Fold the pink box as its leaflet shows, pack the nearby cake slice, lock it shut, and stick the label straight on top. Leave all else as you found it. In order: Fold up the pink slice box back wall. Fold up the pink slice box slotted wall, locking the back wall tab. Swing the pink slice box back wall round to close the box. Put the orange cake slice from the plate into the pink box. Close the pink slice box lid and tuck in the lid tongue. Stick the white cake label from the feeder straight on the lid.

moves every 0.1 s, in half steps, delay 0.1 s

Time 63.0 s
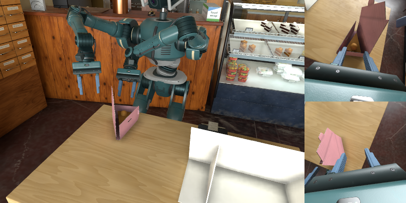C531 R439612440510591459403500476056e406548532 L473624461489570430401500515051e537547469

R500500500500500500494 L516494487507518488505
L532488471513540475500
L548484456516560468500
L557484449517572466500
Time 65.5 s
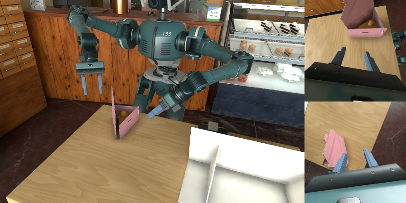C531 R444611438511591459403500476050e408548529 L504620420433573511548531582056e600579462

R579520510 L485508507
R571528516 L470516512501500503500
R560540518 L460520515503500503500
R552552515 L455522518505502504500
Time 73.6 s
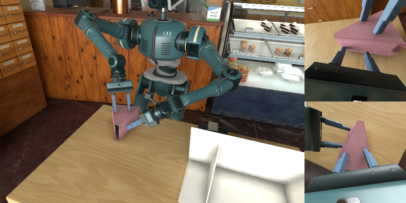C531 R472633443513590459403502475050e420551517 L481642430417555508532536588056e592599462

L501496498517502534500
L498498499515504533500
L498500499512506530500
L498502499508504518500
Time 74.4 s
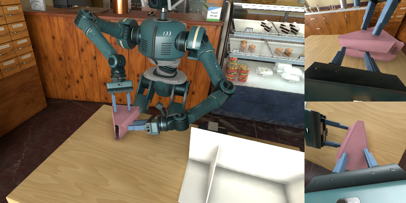C531 R472633443513590459403502475050e420551517 L481641430404523517523531592057e591616469

hold
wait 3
L499500502
hold
hold
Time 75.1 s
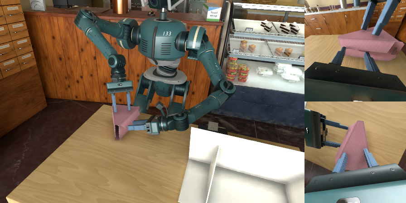C531 R472633443513590459403503475050e420551517 L481641430404523516523531592057e591616469

hold
L493500502501502503500
L486500503502504505500
L483500505502506505500
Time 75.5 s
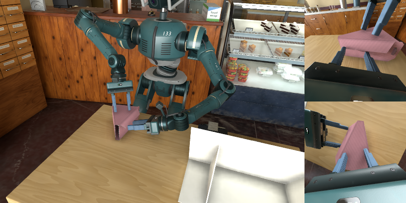C531 R472633443513590459403502475050e420551517 L481641430404522517523531592057e591616469

L488500504501506503500
L493500502501508503500
L495500502501510503500
L495500502500512500500
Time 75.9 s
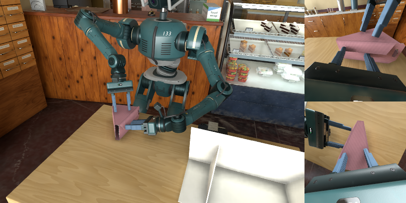C531 R472633443513590459403502475050e420551517 L478641431404519521527531591057e587617469

L496498500500510500500
L496498500500508500500
hold
hold
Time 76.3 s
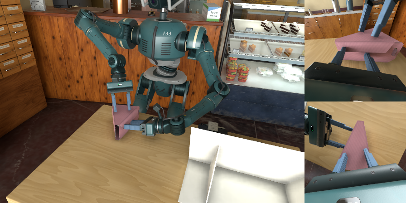C531 R472633443513590459403502475050e420551517 L478641431406519528533531589057e583617467

hold
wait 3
L496500500500504500500
L496502500500508500500
L496504500498508495500
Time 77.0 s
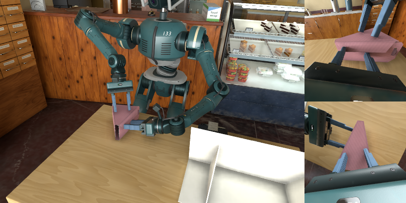C531 R472633443513590459403502475050e420551517 L477641431406519529534531589057e582617467

L499506502495506490500
L509510516497508490500
L518514532498510493500
L521514542500512496500
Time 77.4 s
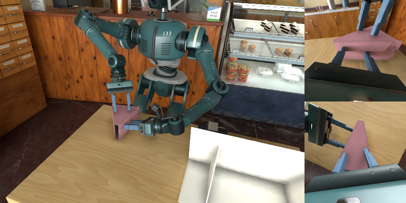C531 R472633443513590459403502475050e420551517 L478642432409524533540532586057e582615466

L519510541499514497500
L512506530500514500500
L502504518500512500500
L497502509
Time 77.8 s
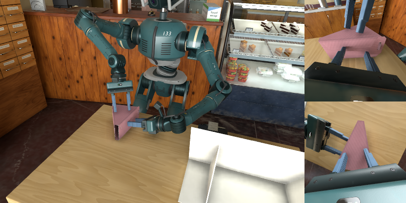C531 R472633443513590459403502475050e420551517 L482644440412526541547531582057e586615467

L497502508500504500500
hold
L496502505
hold
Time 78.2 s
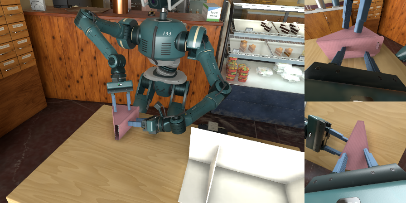C531 R472633443513590459403502475050e420551517 L482644440413526542549532581057e585615467

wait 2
L510498497496500492500
L523494489494496487500
L532490482493494485500
L532492482492494486500
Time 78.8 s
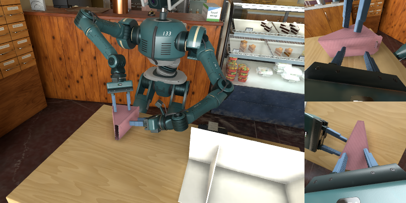C531 R472633443513590459403502475050e420551517 L485643439414532540549531581056e588613467

R502508501 L519494488495496492500e521476495
hold
L501500498
hold
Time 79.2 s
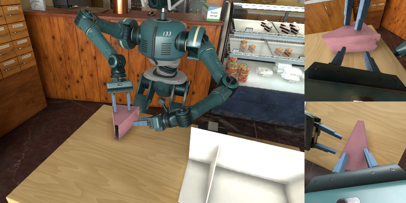C531 R472633443513590459403502475050e420551517 L489642437415537537549531581056e592609466

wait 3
R502482501503500499460 L506472496500500500474
R502456501503494499460 L517442489499498497500
R492438497503474499460 L550428476493494489500
R482446496506450500460 L581434460489490479500
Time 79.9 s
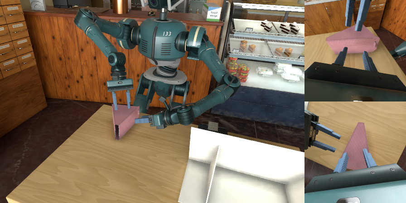C531 R472629443514591460404503474041e420549518 L490636436415538536549531582042e594606465

R474468495506430500467e459556508 L596446437488480470500
R472488496503418497500e466572500 L596458418490468464500
R467500496500412494500 L592464402495452462500
R466504494495408492500 L590466395497438463500
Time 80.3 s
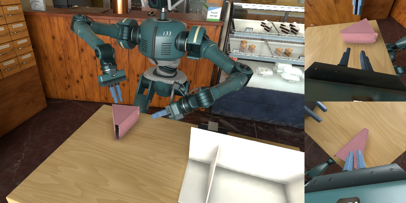C531 R467622442529592474425505434005e412559520 L509624424420557520542529586030e606593466

R466508494490408488500 L604478415486430469500
R465510496488412485500 L621492451473432475500
R471510498487424484500 L626506504462450482500
R477508498488440485500 L619514546457476484500
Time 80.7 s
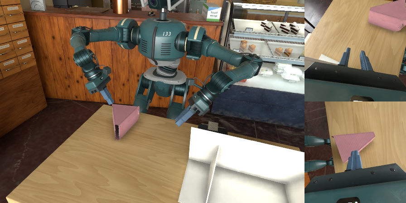C531 R460623441546588492473506404000e413572517 L527620407433573484510530595030e618583473

R485506499493464491500 L612520573457494484500
L606522584458504480500
L601522591460510477500
L597522589462514475500e547464639
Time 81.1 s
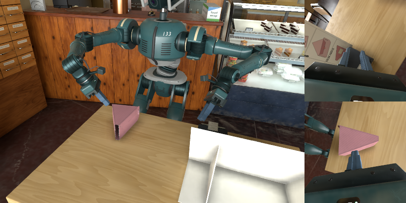C531 R456625441555584505509500400000e417576513 L555623419448568449501560580030e638579499

L580518577470512478500e531470624
L560512558478510483500
L532508533488506491500
hold
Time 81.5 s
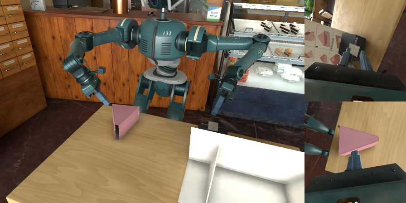C531 R456625441554584505509500400000e417576513 L572626435453562438518576563030e645572525

L502504501
hold
hold
hold
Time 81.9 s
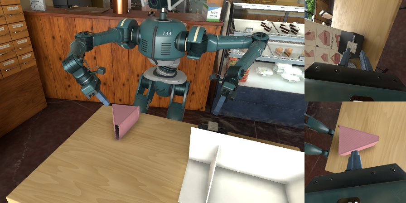C531 R456625441554584505509500400000e417576513 L574627437453562437519577561030e646571527

hold
L495508485501500498500
L490514471
L485520465
L488524468
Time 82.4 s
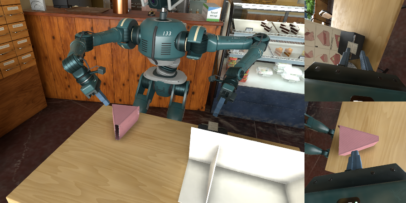C531 R456625441554584505509500400000e417576513 L572629434453562437519576562030e645572523

L491524471
L493520474
L495512483
hold
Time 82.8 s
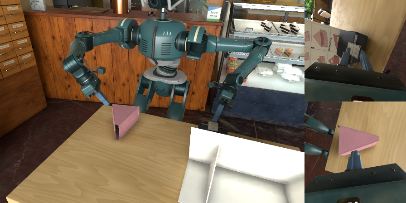C531 R456625441554584505509500400000e417576513 L570633427453562437519576562030e644575515

hold
hold
hold
L500500500500500500470
hold
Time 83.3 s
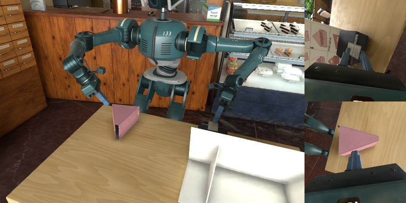C531 R456625441554584505509500400000e417576513 L570634426453562437519576562030e644575514

L500498500
hold
hold
hold
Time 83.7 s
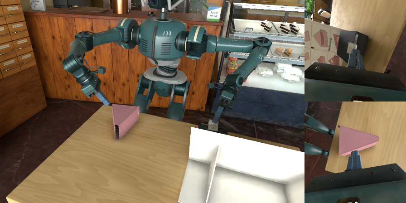C531 R456625441554584505509500400000e417576513 L570633427453562437519576562000e644575515

hold
hold
hold
L499502497
L497500497
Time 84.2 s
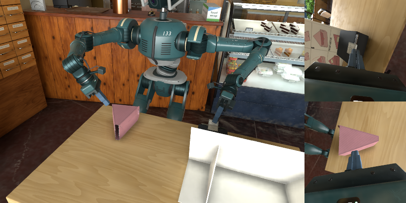C531 R456625441554584505509500400000e417576513 L570633427453562437520576561000e644575515

L498496495
L498492495
L497484490
L497476486
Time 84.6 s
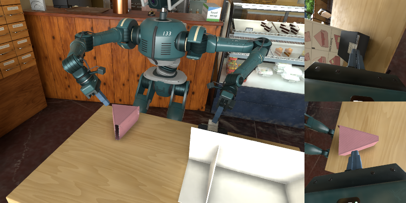C531 R456625441554584505509500400000e417576513 L570632426453562437520576562000e644575514

L495466483
L492458480
L484446479502498501500
L470438478508496501500
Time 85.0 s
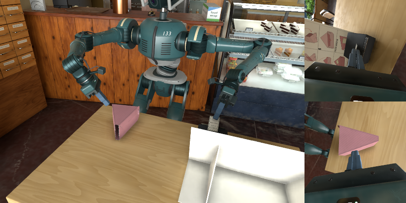C531 R456625441554584505509500400000e417576513 L568624422453563437519576562000e643575513

L433452467521490501500
L400472454533482504500
L380480449537478503500
L379476453538478501500
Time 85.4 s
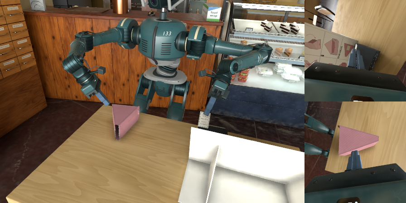C531 R456625441554584505509500400000e417576513 L553616415458572445512564576000e637578496

L380470462537478499500e383492372
Re500502500 L377466469537480497500e372476391
L376458478536482496500
L376454488533486497500
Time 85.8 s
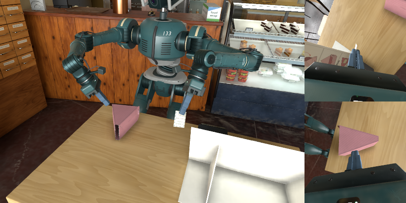C531 R456625441554584505509500400000e417576513 L530610408465584459501544590000e613578469

L376450506527490497500
L378450523521494495500
L383458546512500496500
L392470567500506500500
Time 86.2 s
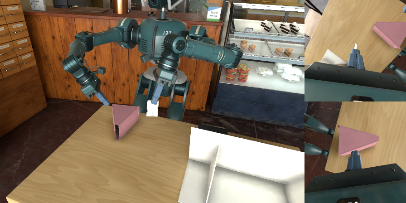C531 R456625441554584505509500400000e417576513 L501599410471593477494522597000e584570457

L407494583483510500500
L420518594470514502500
L434544597459514502500
L446562595451512501500
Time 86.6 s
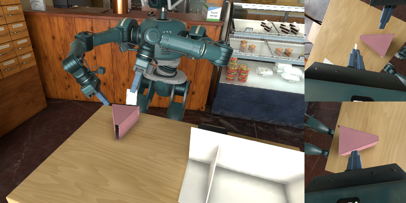C531 R456625441554584505509500400000e417576513 L482599428469589466502536593000e573568456

L455576588448510498500e462510499
Re499496502 L462580580448508498500e442518500
L469570565454504498500
L478552547466502500500
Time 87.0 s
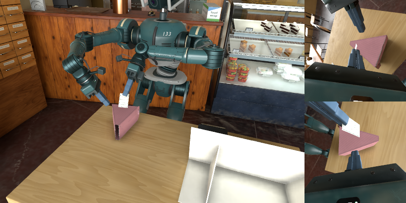C531 R456625441554584505509500400000e417576513 L473615446466570437508568573000e565571456

L489528524481502499500
R500502500 L498510506494500500500
hold
hold
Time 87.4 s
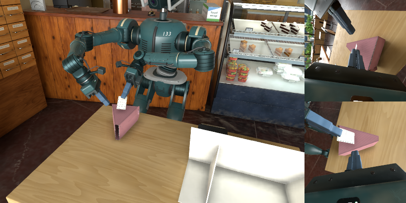C531 R456625441554584505509500400000e417576513 L471620451466562429508577563000e557575456

L500500500
hold
hold
R508500501 L503514497
R521502501 L507526494
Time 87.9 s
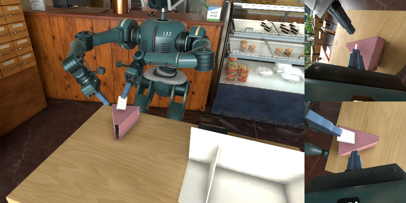C531 R456625441554584505509500400000e417576513 L471620451466562429508577564000e557575456

R538504501 L507528494
R552504502500498500500 L501522498
R561504503 L500522506
R561506503 L500522511
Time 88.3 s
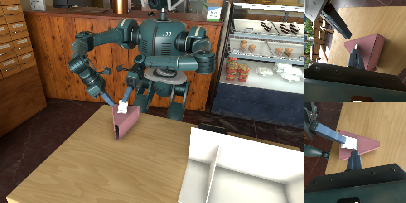C531 R463625441554584505509500400000e418576512 L472625450466562429508577564000e558577456

R545518506 L502522511
R525528507 L501520509
R509532505 L500514504
R503528503
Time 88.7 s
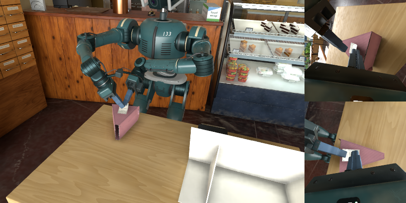C531 R473629442554584505510500401000e420577511 L472629452466562429508577564000e557580456

R501524503
R499520502
hold
R498508499 L500500500
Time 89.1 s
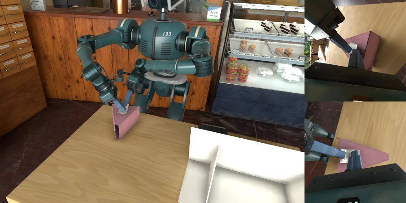C531 R474634443554584505510500400000e420580511 L472630452466562429508577564000e557581456

hold
hold
L500498500500500500513
L501496498
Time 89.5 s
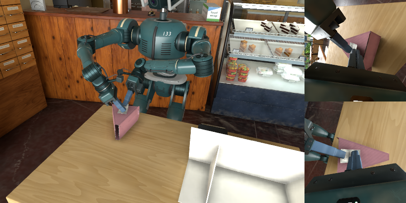C531 R474634443555584505510500400000e420580511 L472630452466562429508577564000e557581456

L500492496
L499490497
L499492502
L501496509
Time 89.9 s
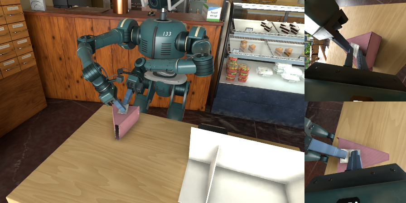C531 R474634443555584505510500400000e420580511 L472629451466562429508577564013e557580456

L502496522
R498504499 L504494536
R498500499 L504488546
R499494502 L504482553e473488505
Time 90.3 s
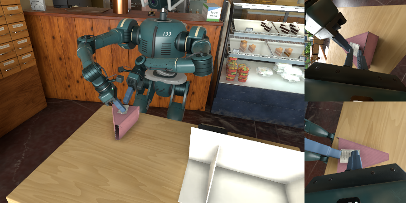C531 R474634443555584505510500400000e420580511 L473628456466562429508577564013e556580456

R501490509 L504476553
R502488518 L504474546e472460507
R501496520 L503480531e476462508
R502506518 L502486518
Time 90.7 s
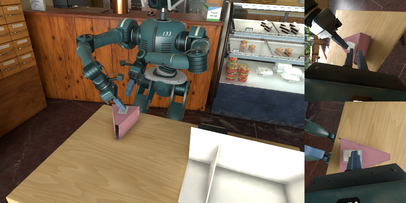C531 R474632445554584505510500400000e418579512 L474623466465562430508577564013e550575457

R500514511 L502494507
R501516503
R500504500
R500496500
